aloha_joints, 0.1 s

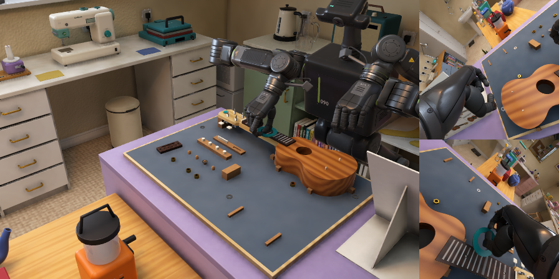R joints 116 22 -85 111 -110 94 -93, 476 -10 100, 1 0 -100, 100 0 1, 1, tips 18 34 107, 19 55 108, 6 45 63, -10 43 56, -22 42 51. L joints 130 60 -79 119 89 -96 59, 432 237 202, 0 0 -100, -100 0 0, 10, tips 18 -29 107, 18 -65 108, 7 -43 74, -10 -40 66, -22 -39 59. Torso joints 165. Base. Camera 1246 668 686, -55 -66 -51, -77 64 -1
[2.265, 1.048, -1.373, 2.077, 1.554, -1.678, 1.023, 0.10, 0.018, -0.029, 0.107, 0.018, -0.065, 0.108, 0.007, -0.043, 0.074, -0.010, -0.040, 0.066, -0.022, -0.039, 0.059, 2.030, 0.381, -1.486, 1.933, -1.920, 1.641, -1.619, 0.01, 0.018, 0.034, 0.107, 0.019, 0.055, 0.108, 0.006, 0.045, 0.063, -0.010, 0.043, 0.056, -0.022, 0.042, 0.051, 0.165, 0.000, 0.000, 0.000]

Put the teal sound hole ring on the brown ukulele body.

[2.265, 1.048, -1.373, 2.078, 1.555, -1.677, 1.023, 0.10, 0.018, -0.029, 0.107, 0.017, -0.065, 0.107, 0.006, -0.044, 0.074, -0.010, -0.041, 0.066, -0.021, -0.039, 0.059, 2.059, 0.197, -1.474, 1.844, -1.898, 1.686, -1.533, 0.00, 0.018, 0.039, 0.104, 0.020, 0.051, 0.106, 0.006, 0.045, 0.063, -0.011, 0.043, 0.057, -0.021, 0.042, 0.052, 0.165, 0.000, 0.000, 0.000]
